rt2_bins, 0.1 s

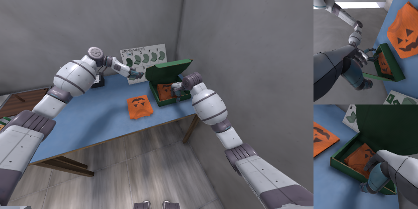R 757 -146 859, -5 -1 -100, 95 32 -5, 54, tips 21 23 153, 30 93 155, 6 101 154. L 828 141 1037, 61 -62 -49, 72 69 2, 61, tips 22 -17 153, 30 -99 154, 6 -99 154. Base. Head 0 50. Camera 183 0 1457, 64 0 -77, 0 -100 0

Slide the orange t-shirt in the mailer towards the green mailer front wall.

0 129 129 133 128 128 128 144 128 128 128 128 128 128 128 125 128 128 128 128 128 128 128 123 128 128 128 128 128 128 128 128 128 128 128 128 128 128
